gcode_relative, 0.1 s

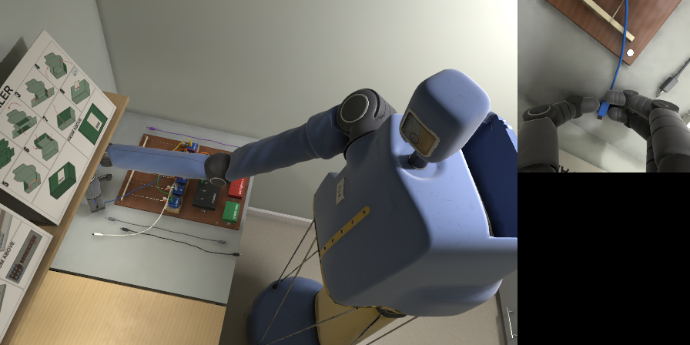R 950 -370 6, -1 0 -100, -34 94 0, 10, tips 0 -18 159, 15 10 158, -15 18 161. Base. Camera 511 478 1557, -13 -54 -83, -99 5 12

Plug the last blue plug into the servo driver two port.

G91 G1 X0.0 Y0.0 Z0.0 A0.0 B0.0 C0.0 S22.0
M100 (index) 0.0 2.2 0.2
